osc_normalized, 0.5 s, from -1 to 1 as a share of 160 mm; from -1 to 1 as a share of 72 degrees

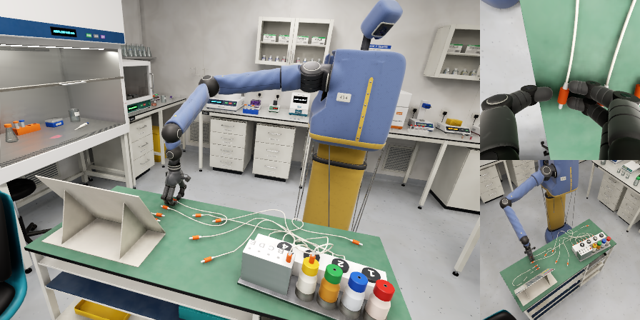R 622 -745 3, 1 1 -100, 100 -1 1, 24, tips 0 -24 159, 15 23 160, -15 23 160. Base. Camera 1560 -60 718, -86 -32 -38, -38 92 6

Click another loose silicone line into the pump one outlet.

[0.002, 0.003, -0.011, -0.003, 0.000, 0.002, 0.68, 0.000, 0.000, 0.000, 0.000, 0.000, 0.000, 0.000, 0.000, 0.000, 0.000, 0.000, 0.000]
